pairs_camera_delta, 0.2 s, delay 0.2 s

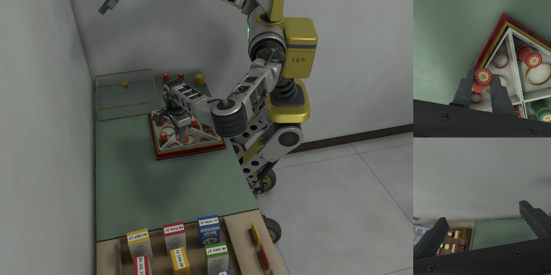R -315 -411 1100, -56 82 -14, -47 -17 87, 110. L -96 -4 1269, 2 73 69, -47 -60 65, 25. Base. Camera 1720, 0 -73 -68

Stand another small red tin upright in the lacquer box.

L: position x=+11 y=-11 z=+12 rotation rx=-7.3 ry=-15.3 rz=+0.7 grip=-24 | base forward=+0 left=+0 turn_left=+0.0
